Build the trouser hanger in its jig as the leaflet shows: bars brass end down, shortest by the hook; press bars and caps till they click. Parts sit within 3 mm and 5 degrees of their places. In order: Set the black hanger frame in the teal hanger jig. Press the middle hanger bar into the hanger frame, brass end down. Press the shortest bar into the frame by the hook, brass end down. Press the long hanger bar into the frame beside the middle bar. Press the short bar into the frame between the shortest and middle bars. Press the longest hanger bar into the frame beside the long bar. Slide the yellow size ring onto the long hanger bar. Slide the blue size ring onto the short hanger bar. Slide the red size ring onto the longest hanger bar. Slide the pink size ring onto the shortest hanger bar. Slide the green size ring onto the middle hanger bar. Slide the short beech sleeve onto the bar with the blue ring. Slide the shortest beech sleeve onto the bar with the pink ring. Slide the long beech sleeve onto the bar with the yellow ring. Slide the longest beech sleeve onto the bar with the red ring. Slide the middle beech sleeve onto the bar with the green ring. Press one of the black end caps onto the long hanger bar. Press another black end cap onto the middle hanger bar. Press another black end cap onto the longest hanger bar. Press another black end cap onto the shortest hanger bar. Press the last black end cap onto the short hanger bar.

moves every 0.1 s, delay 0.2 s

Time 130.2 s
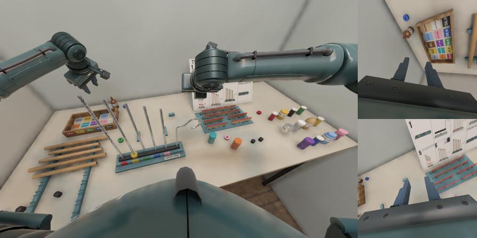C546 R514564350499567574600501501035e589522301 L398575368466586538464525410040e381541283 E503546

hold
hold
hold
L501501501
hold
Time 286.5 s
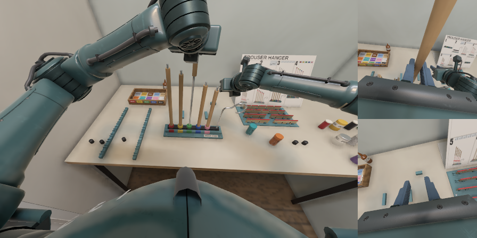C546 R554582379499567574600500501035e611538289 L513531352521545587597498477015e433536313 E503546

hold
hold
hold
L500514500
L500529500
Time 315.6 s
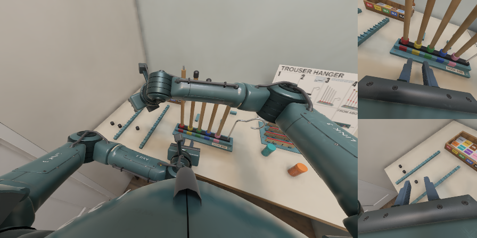C546 R457581345448567553571500570033e562548310 L509614325522546586597497477025e426584298 E503546

R477552511500491500500
R479551510500491500500
R483550507500492500500
R489544504500494501500
R495528502500496501500
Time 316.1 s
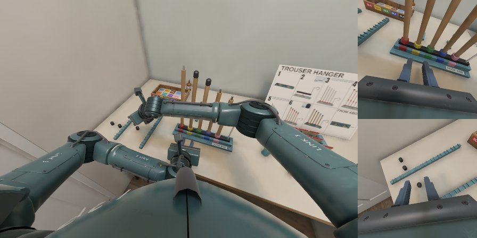C546 R445606351440567544559500580033e551560307 L509614325522546586597497477025e426584298 E503546

R499511501
hold
hold
R494508503
R490517506
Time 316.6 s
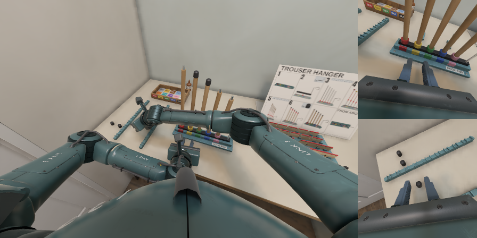C546 R443616352438567541556500583033e547565305 L509613325522546586597497477025e426584298 E503546

R492525504
R497525502
R500520500
R500512500
R500506500
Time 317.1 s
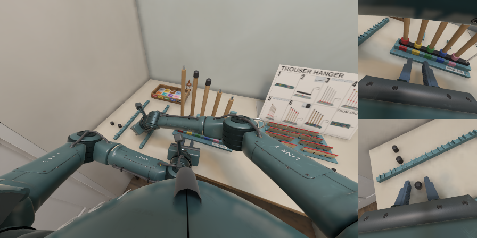C546 R440625353438567541556500583033e541569303 L509614325522546586597497477025e425584298 E503546

hold
hold
R500502500499500499467
R500501500
R500500500
R500500500500500500500
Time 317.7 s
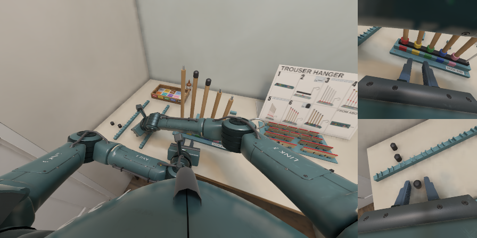C546 R440627353438567541556500583028e541570302 L509614325522546586597497477025e425584298 E503546

R499500499
R500497499
R502481499499502500500
R507462500498505499500
R515451499496508498500
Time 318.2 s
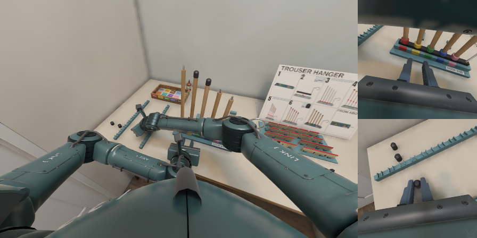C546 R440626353438567541556500583017e541570302 L509613325522546586597497477025e426584298 E503546

R522449497494511498500
R526450496494513498500
R528449496494515498500
R528450496495515497500
R529449496496515497500
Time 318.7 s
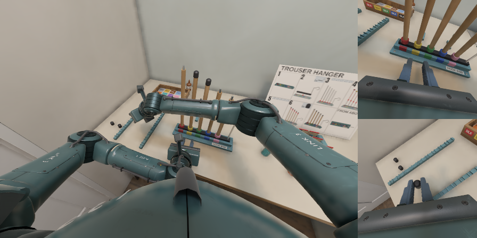C546 R450601352448572546570505572017e550559307 L509613325522546586597497477025e425584298 E503546

R529450496497515498500
R530451496498515498500
R532451495499516498500
R533451495500516498500
R534452495502516498500
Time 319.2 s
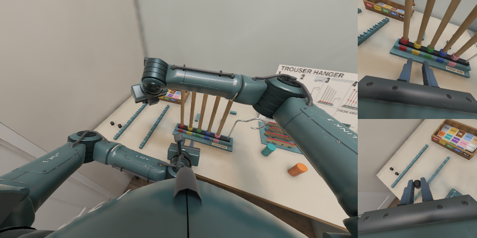C546 R465575350464576554586505550017e558544310 L509614325522546586597497477025e425584298 E503546

R535453495503515498500
R537454495503515499500
R539455495504515499500
R541456494505515499500
R540460494506514499500
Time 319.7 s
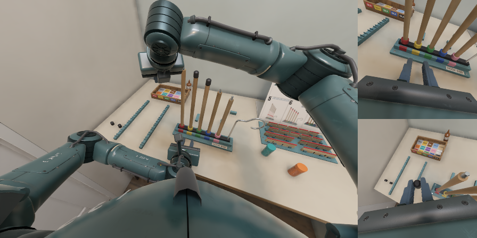C546 R481553348480574564596502528017e565530309 L509613325522546586597497477025e426584298 E503546

R532473495505511500500
R522487497504507500500
R515496498502505500500
R511498499502504499500e507495497
R507498499e506491496
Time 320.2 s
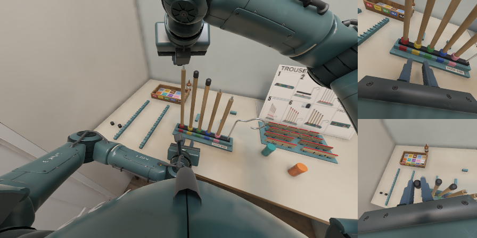C546 R499536345495568573600501507017e574521306 L509614325522546586597497477025e425584298 E503546

Re505490496
R502500500
hold
R500500500
hold
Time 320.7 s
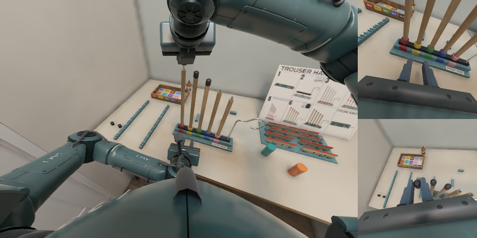C546 R502536345497567574600500504017e576518304 L509614325522546586597497477025e426584298 E503546

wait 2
R500502507
R499503513
R499504516
R499504515
R500505510
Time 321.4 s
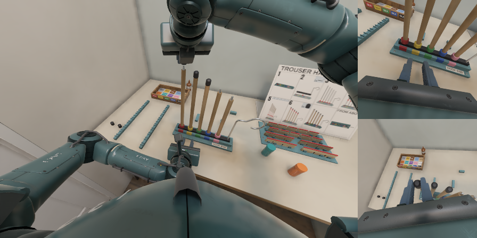C546 R502537349497567574600500504017e576518305 L509614325522546586597497477025e426584298 E503546

R500506504
R501508500
R500509499
R500507500
hold
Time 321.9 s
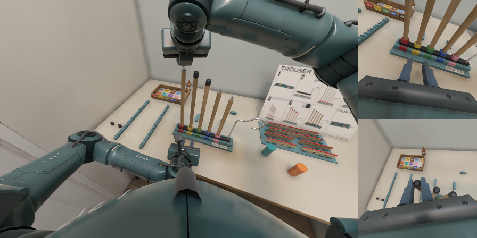C546 R502540352497567574600500504017e576520305 L509614325522546586597497477025e426584298 E503546

hold
hold
R500503500
R500506500
R500508500
R500508500
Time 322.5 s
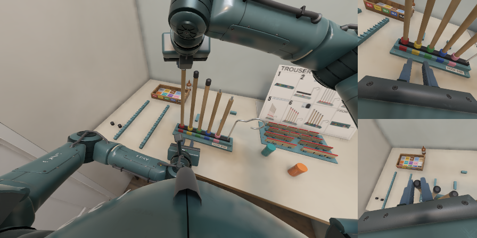C546 R502542352497567574600500504017e576521306 L509614325522546586597497477025e426584298 E503546

R500509500499500500500
R500509500
R500505500
R500500501
R500498501
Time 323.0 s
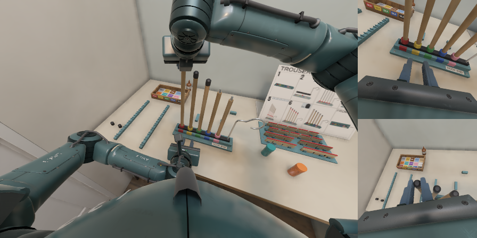C546 R502543352497565576600500504017e577522306 L509614325522546586597497477025e426584298 E503546

R500497501
hold
hold
R499497499
hold
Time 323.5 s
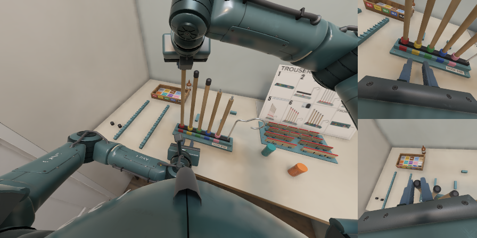C546 R502542352497567574600500504017e577522306 L509614325522546586597497477025e425584298 E503546

hold
hold
R500499500500500500510 L494490508498504506508
R500501500 L487480515495508513500
L484474520494510516500
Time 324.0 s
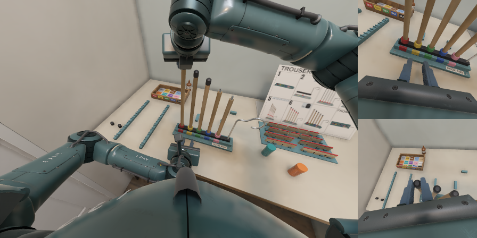C546 R502542352497567574600500504017e576522305 L509614325522546586597498477025e425584298 E503546

R500500498 L484475519494510516500e482461514
R500487487500498500500 L484475519494510516500
R500472479500495500500 L484474519494510516500
R499461492500489500500 L484474519494509516500
R498457513500484500500 L484475519494509516500
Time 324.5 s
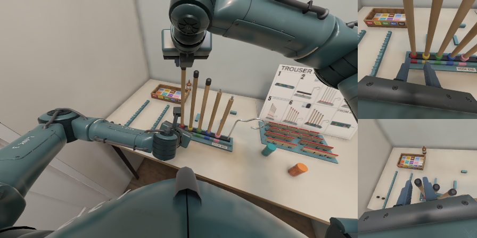C546 R502538348495567574600501506027e577520305 L501600334521561577589521459033e416566304 E503546

R499457527500481500500 L484476519494509516500
R499456529500480500500 L483475519494510516500
R498459528500481500500 L483474518494510516500
R498463525501483500500 L482475519494510516500
R499478516501489500500 L481476519494509516500
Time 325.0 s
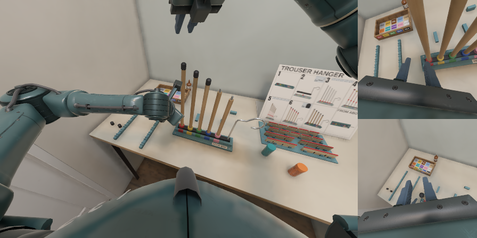C546 R501516357474567569594500535027e580515303 L492587344515573566571539442033e410549305 E503546

R500491506 L479477519494509516500e496472498
L477479518494510516500
L473482518494510516500
L469486517494510516500
L466491516494509517500
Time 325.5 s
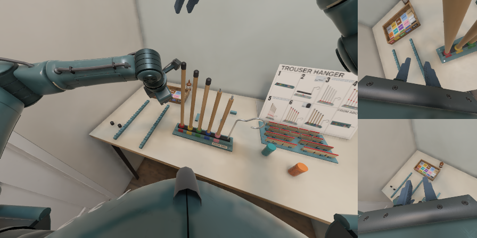C546 R500508362465567566588500547027e577513303 L481575354503582556547549426033e407535305 E503546

L465499513494509517500
L464505509494510516500
L463511506495510516500
L464516503495510516500
L466520500494510516500e490500494
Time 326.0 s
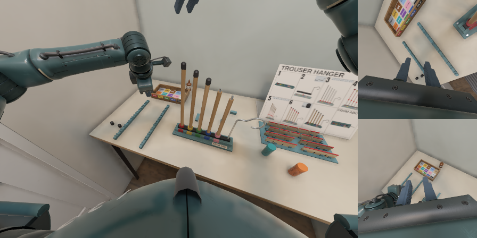C546 R500508362465567566589500546027e577513302 L463573360488587548519549415033e403530302 E503546

L469522499494509516500
L470523497494509516500
L470525495494510516500
L470525495494510516500
L471526495494510516500
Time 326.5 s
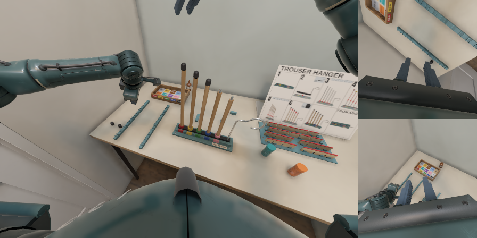C546 R500509362465567566589500546027e578513303 L446585360471586542490541409033e398532299 E503546

L472526495494509516500
L472525495495509516500
L472525496495510516500
L473525496494510516500
L473525496494510516500e500505500
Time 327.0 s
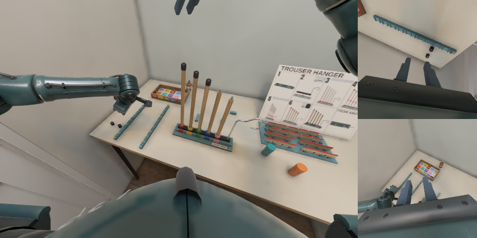C546 R500509362465567566589500546027e578513303 L431598357454579540464525410033e395536297 E503546

L475527496494509516500
L480530497495508514500
L486530498496507511500
L493519499498504506500
L498507499499502503500
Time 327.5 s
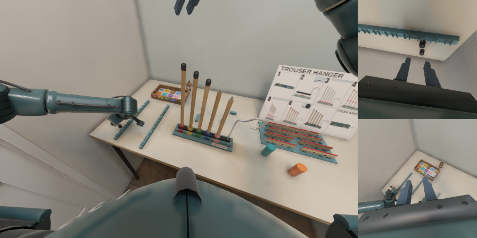C546 R500509362465567566589500546027e578513303 L419613355441570541446503416033e395540297 E503546

hold
L500500500
L499502501
L494509505
L490517508
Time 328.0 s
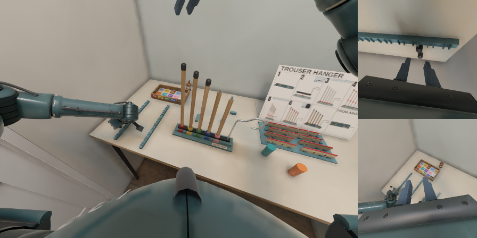C546 R500509362465567566589500546027e578513303 L418616355439568542443500418033e396542297 E503546

L492524506
L497525502
L500520500
L500513500
hold
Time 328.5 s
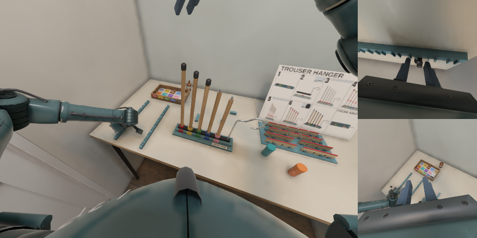C546 R500509362465567566589500546027e578513303 L415626357439568541444500417033e397547298 E503546

hold
hold
L502492498
L504480496e495486498
L506471497e495483498
L506472496e497484499
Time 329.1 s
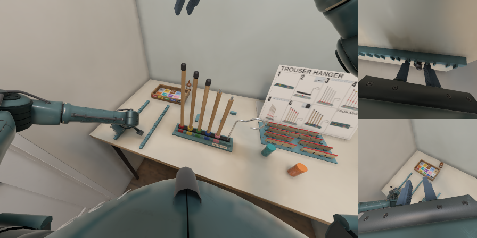C546 R500509362465567566589500546027e578513302 L416625356439568542443500418033e398548298 E503546

L504482498
hold
hold
hold
L495509503
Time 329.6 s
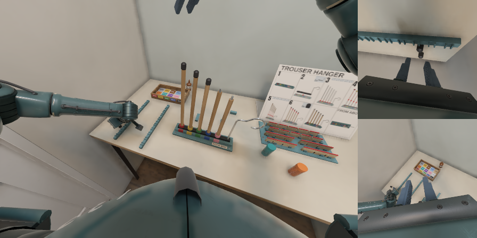C546 R500508362465567566589500546027e578513302 L418616355439568541443500418033e396541298 E503546

L491518506
L492525504
L497526502
L500520500
L501512500
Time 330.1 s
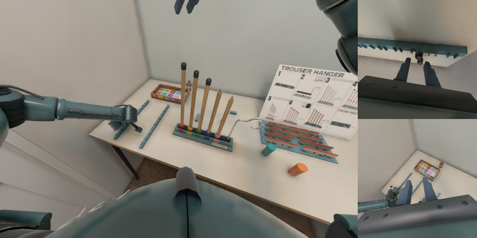C546 R500508362465567566589500546027e578513302 L415623357439568541444500417033e397544298 E503546

L500505500
hold
hold
L500502500499500499467
L500501500
hold
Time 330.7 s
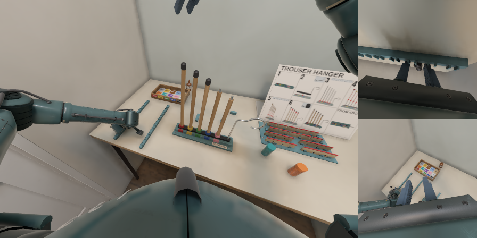C546 R500508362465567566589500546027e577513303 L415627357439567542444500417033e398547299 E503546

hold
hold
L500498499
L504482498499502500500
L512465497499506500500
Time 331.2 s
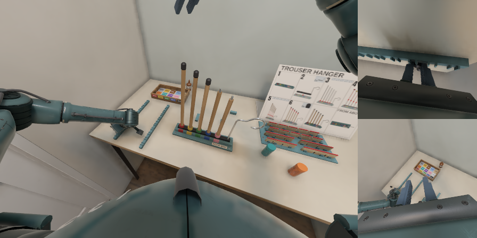C546 R500508362465567566589500546027e578513303 L415627357440568541444500417017e398547299 E503546

L526460494497512499500
L539464491495516499500e500476500
L546468490495518499500
L550469489496519499500
L550470488496519499500
